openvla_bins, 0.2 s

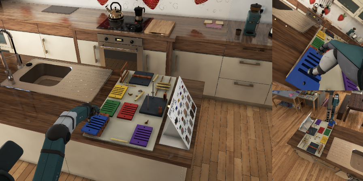R -282 179 1623, -14 71 69, 37 -61 70, 71, tips 15 4 124, 21 90 125, 4 90 125. Base. Camera 1227, -2 -81 -59

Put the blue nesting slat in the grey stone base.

129 126 130 124 128 130 188 128 128 128 128 128 128 128 128 128 128 128 128
